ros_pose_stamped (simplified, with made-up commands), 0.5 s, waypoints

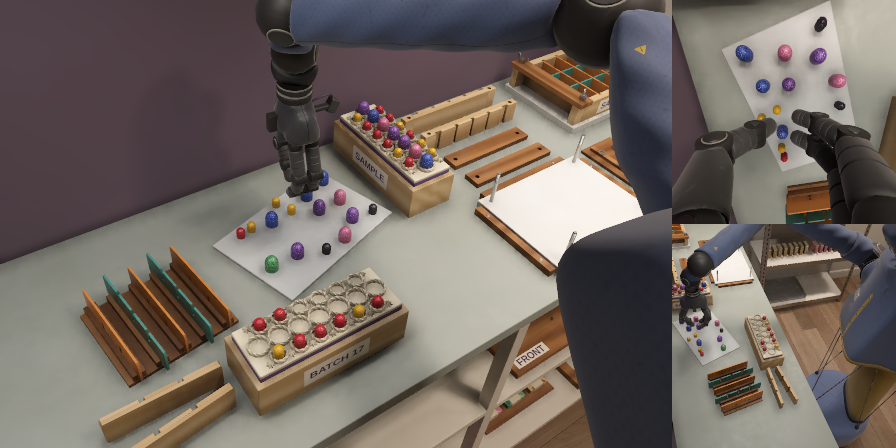R 877 112 105, -1 0 -100, -96 -28 1, 18, tips 0 -21 176, 15 19 178, -15 20 178. Camera -24 235 866, 70 -16 -69, -18 -98 4
pose: {position: {x: 0.8770, y: 0.1118, z: 0.1047}, orientation: {x: 0.799, y: -0.602, z: -0.006, w: 0.004}}
gripper: {position: 0.0181}
thumb: {thumb_x: 0.0000, thumb_y: -0.0212, thumb_z: 0.1764}
index: {index_x: 0.0152, index_y: 0.0191, index_z: 0.1775}
middle: {middle_x: -0.0152, middle_y: 0.0198, middle_z: 0.1777}

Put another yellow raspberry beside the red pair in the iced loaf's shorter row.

pose: {position: {x: 0.8902, y: 0.1096, z: 0.0715}, orientation: {x: 0.793, y: -0.610, z: 0.000, w: 0.000}}
gripper: {position: 0.0178}
thumb: {thumb_x: 0.0000, thumb_y: -0.0220, thumb_z: 0.1762}
index: {index_x: 0.0152, index_y: 0.0192, index_z: 0.1775}
middle: {middle_x: -0.0152, middle_y: 0.0200, middle_z: 0.1777}
